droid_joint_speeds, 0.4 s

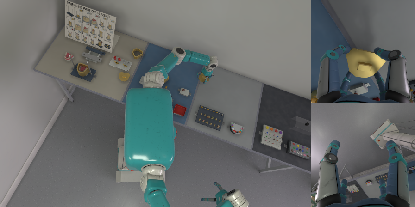R joints -16 134 31 112 -47 82 122, 338 -364 1282, 0 0 -100, 0 100 0, 126, tips 0 -73 123, 72 0 123, 0 72 123, -72 0 123. L joints 41 62 -48 61 -102 75 0, 480 537 909, -1 -2 -100, 100 -5 0, 75, tips 0 43 123, 46 0 123, 0 -46 123, -49 0 123. Torso joints 582. Base. Camera -76 -331 2419, 10 38 -92, 100 -2 10

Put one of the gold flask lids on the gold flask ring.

[0.00, 0.00, 0.00, 0.00, 0.00, 0.00, 0.00, 0.00, 0.000, 0.000, 0.000, 0.000, 0.000, 0.000, 0.000, 0.000, 0.000, 0.000, 0.000, 0.000, -0.07, 0.63, 0.21, 0.49, 0.33, 0.29, -0.03, 0.52, 0.000, 0.000, 0.000, 0.000, -0.003, 0.000, 0.000, 0.000, 0.000, 0.000, 0.000, 0.000, 0.000, 0.000, 0.000, 0.000]
